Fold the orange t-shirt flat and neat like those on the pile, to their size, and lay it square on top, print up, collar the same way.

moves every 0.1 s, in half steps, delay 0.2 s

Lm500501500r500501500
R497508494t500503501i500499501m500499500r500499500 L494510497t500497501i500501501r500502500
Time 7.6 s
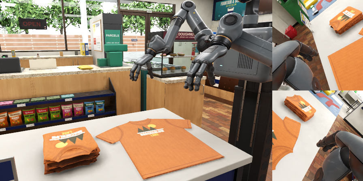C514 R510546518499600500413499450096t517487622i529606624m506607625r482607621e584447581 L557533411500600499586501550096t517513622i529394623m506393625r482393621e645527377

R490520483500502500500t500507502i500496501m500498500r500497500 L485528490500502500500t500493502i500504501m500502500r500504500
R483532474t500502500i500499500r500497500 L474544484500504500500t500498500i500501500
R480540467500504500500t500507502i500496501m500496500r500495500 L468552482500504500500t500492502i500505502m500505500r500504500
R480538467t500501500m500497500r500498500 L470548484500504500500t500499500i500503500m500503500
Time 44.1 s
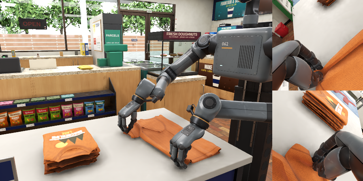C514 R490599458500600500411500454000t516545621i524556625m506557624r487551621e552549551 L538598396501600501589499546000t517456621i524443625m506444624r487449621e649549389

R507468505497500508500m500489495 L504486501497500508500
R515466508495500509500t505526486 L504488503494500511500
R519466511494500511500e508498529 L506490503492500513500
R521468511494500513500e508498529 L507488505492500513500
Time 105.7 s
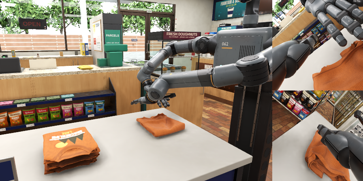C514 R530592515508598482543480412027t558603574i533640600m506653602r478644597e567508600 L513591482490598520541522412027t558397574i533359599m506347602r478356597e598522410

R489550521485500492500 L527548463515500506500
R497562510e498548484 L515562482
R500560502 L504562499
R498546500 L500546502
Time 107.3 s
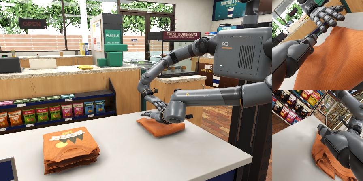C514 R534602507515594470541466415026t558603574i533639601m506653601r478644597e568524597 L526601461485594531540534415028t558397574i533357597m506347602r478356597e616535396

R506550489 L507552491i500501500
R500552500 L500552500i500501501
R500540502 L500540500
R502518500
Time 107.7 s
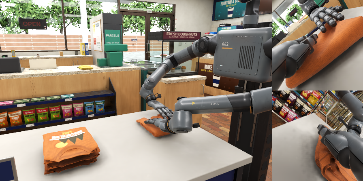C514 R537610500515594470541466415027t558603574i533640601m506653601r478644597e567530593 L529609454485594531540534415028t558397574i533358596m506347602r478356597e621538393

R502482498i500500499 L503484496
R503442494i500503495 L503446492e504464468
R511434477 L509434475i500501501r500501501
R525460451i501504495e486486496 L525458449
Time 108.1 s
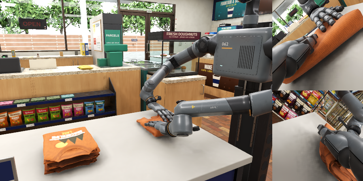C514 R537610500515594469541466415026t558603574i533639601m506653601r478644597e568533592 L529609453485594531540535415028t558397574i533357596m506347601r478355596e622540395

R533484432e482506483 L536486428
R534492426i500499500e481514477 L539494420
R528508443 L528508437
R516534470i500503496 L516536468
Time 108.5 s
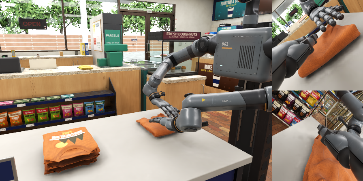C514 R543602489515594470541466415027t558603574i533640600m506653601r478644597e565529592 L535601442485594531540534415028t558397574i533358597m506347601r478356597e628533386

R505552491 L505552491
R500552498 L500552500
R500538500 L500538500
R502518500i500499500 L502520500
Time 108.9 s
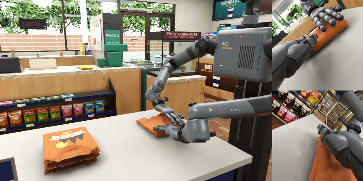C514 R546611483515594470541466415027t558603574i533640600m506653601r478644597e564537587 L538610435486594531540534415028t558397574i533358597m506347601r478356597e631538387

R502482500i500503496 L500484498e499486490
R500442502i500500499 L500442500e506464473
R498412500i501505493 L498410500e513448463
R500398500i500504495 L500398500e513446465
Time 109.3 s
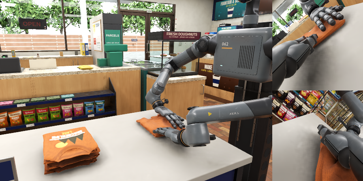C514 R546610483515594469541466415027t558603574i533639601m506653601r478644597e564537587 L538609435485594531540534415028t558397574i533358596m506347601r478356597e631538387

R504420501 L502420500
R502462500i500499500 L500460500
R500492500
Ri500503496
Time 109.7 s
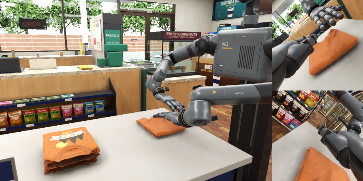C514 R546592483514594470541466415027t558603574i533640600m506653601r478644597e562526592 L538591435485594531540534415028t558397574i533358596m506347601r478356597e634528380

hold
R500486498502506500500 L510486489498492498500
R497462494508516503500 L522460469493478495500
R495444489511522506500 L530444454489468494500
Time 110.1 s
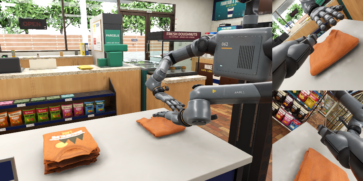C514 R546592483515594470540466415027t558603574i533640600m506653601r478644597e562526592 L538591435486594531541534415028t558397574i533358596m506347601r478356597e634527380

R498438488513522506500i500499500e485430508 L535440450489466492500
R498448484512524504500i500503496 L534448454491466493500
R495466475508526501500 L529464462495466493500
R496476469506526499500 L529476467497466494500e546444488
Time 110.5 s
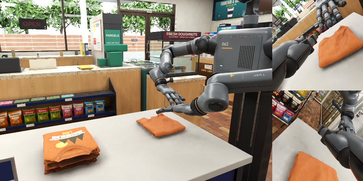C514 R544580481507597476527475407026t558603574i533638602m506653601r478644597e560515594 L544579425484597520561525425028t558397574i533358596m506347601r478356597e644515373

R497476465504526499500 L529478467499466496500e547452492
R499476466504528499500 L529478467499466496500
R500476466504528499500i500499500 L531478468499466494500
R497476465504528501500i500502497 L528478469499466496500
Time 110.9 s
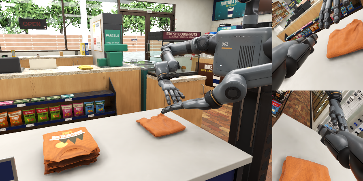C514 R543575474503598480508480402027t558603574i533640600m506653601r478644597e558512592 L551573417484598513579521443028t558397574i533358596m506347601r478356597e655502370

R496476467504526501500i500499500 L526478469499466496500
R496478467504526501500i501504495 L527480467499464496500
R497478465504528501500 L529478465499464496500
R497476465504528501500 L529478467499466496500
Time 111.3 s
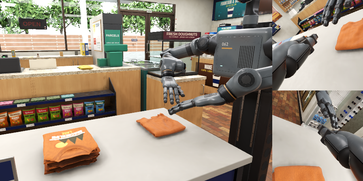C514 R542569466500599483485484402026t558603574i533638603m506653601r478644597e556524587 L558568409484598508593517468028t558397574i533358596m506347601r478356597e669499370

R496476467504528501500 L529478467499466496500
R496476467504528499500 L527480467499466494500
R497476465504526499500 L527480467499466494500
R497476465504526501500 L527478467499464496500
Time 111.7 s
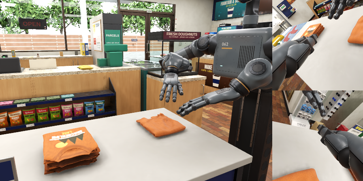C514 R542564460497599487467486407027t558603574i533640601m506653601r478644597e554532580 L563564403486599503598514490028t558397574i533358596m506347601r478356597e676497371

R497478465504526501500 L529478467499464496500
R497478465504526501500 L529478467499466494500
R497478465506526499500 L529478467499466494500
R497482473504520501500 L521484477499474496500
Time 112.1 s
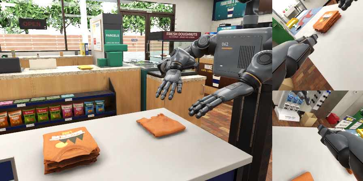C514 R541559451495599491447490416027t558603574i533640601m506653601r478644597e548538564 L570558394490599499598510520028t558397574i533358596m506347601r478356597e683490374

R500490488502510500500 L510494487498488498500
hold
L500498502
hold
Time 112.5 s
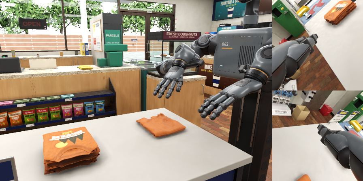C514 R540556448495600494439492421027t558603574i533640600m506653601r478644597e546539556 L573557391492600497595509531028t558397574i533358596m506347601r478356597e685488375

hold
Rt501500500
Rt511493504i500499501m500498502
Rt523468520i498488511m500488511r501495506
Rt514438538i498480516m500473518r502485514
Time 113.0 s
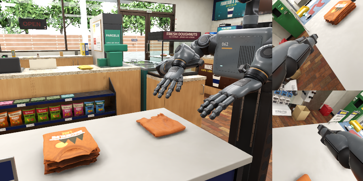C514 R540556448495600493439492421027t559603574i533640600m506653601r478644597e546539556 L573556391492600497595509531028t558397574i533358596m506347601r478356597e685488375

Rt480415545i497472518m500469517r502477517 L500500500
Rt440415531i498479512m500471512r502477515
Rt448444513m500481506r502484509
Rt465471499m500488503r501485506
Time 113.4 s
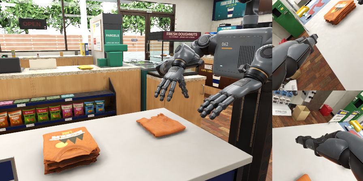C514 R540556448495600493439492421060t575547610i530618618m506628619r480630610e546539556 L573556391492600497595509531028t558397574i533358596m506347601r478356597e685488375

Rt487487496
Rt493494498
hold
Rt499499500
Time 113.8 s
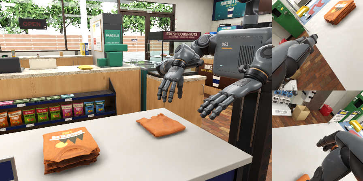C514 R540556448495600493439492421096t519489622i529606623m506608625r482608620e546539556 L573556391492600497595509531028t558397574i533358596m506347601r478356597e685488375

Lt501500501i500500501
Lt514511507i499506507m500504504r500501501
Lt522537524i498518517m500513512r501507507
Lt509567541i497527522m500528519r502520516
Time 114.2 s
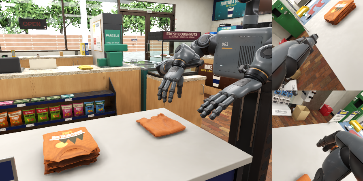C514 R540556448495600493439492421096t517487622i529606623m506607625r482607621e546539556 L573556391492600497595509531029t562399575i533359598m506348602r478356597e685488375

Lt472587544i497526518m500534516r503525518
Lt441581527m500529511r503526515
Lt451552509i499511505m500517505r502518509
Lt470527497m500509502r501511505
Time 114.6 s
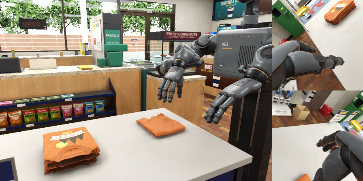C514 R540556448495600493439492421096t517487622i529606623m506607625r482607621e546539556 L573556391492600497595509531074t561473621i530386620m506380622r481378614e685488375

Lt488511497
hold
Lr500501500 B499500496
B498500489
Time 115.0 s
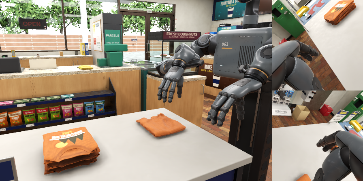C514 R540556448495600493439492421096t517487622i529606623m506607625r482607621e546539556 L573556391492600497595509531096t519512622i529393623m506393625r482393621e685488375

B497500481
B496500475
L498500502 B495500469
R500500502 B494500463
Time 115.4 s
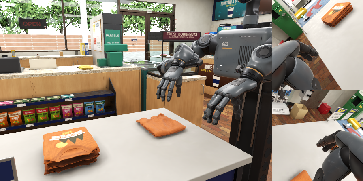C514 R539556452494600494436492423096t517487622i529606623m506607625r482607621e548539559 L570556394492600497596509527096t517513622i529393623m506393624r482393621e682488374

L500500502 B493500457
R500500502 B491500452
B490500447
B490501442
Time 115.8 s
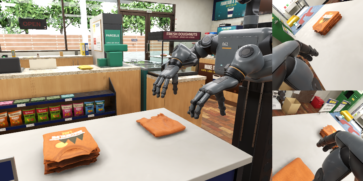C514 R537556467494600494428492431096t517487622i529606623m506607625r482607621e557539571 L560557406491600498598509516096t517513622i529393623m506393624r482393621e670488373

L500498502 B489501436
B488501432
R500500502 B487501429
B487501425
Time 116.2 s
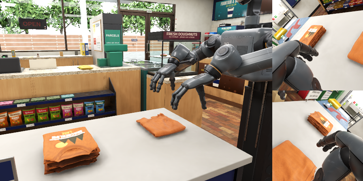C514 R537557490493600496417492445096t517487622i529606623m506607625r482607621e575539588 L549556426491600500600509498096t517513622i529393623m506393624r482393621e652488373

B487501422
B486501419
B485501417
B485501415
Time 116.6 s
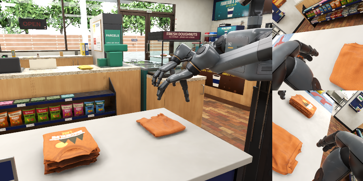C514 R544557522492600497406492468096t517487622i529606623m506607625r482607621e609539609 L539556457492600502596509473096t517513622i529393623m506393624r482393621e623488381

R502498500 B485501414
B485501414
L500500500 B485502413
B485502414
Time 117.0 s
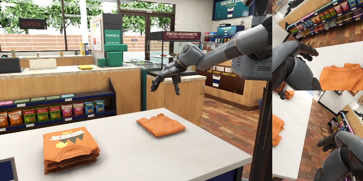C514 R556556548492600499401492490096t517487622i529606623m506607625r482607621e635539617 L538556485492600504588509452096t517513622i529393623m506393624r482393621e605488390

B485502416
B486502419
B486502420
B486502423
